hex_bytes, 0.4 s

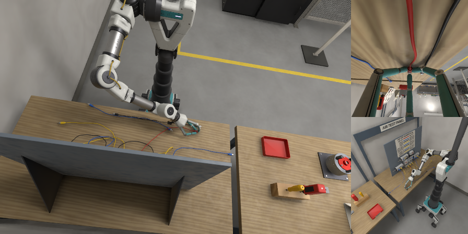R 289 1150 477, 73 68 -11, 43 -33 84, 13, tips 0 -11 200, 8 8 198, -14 8 200. Base. Camera 1964, 12 89 44, 99 -13 0

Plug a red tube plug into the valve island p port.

800800800800800800FFF800800800800800800800800800800800800
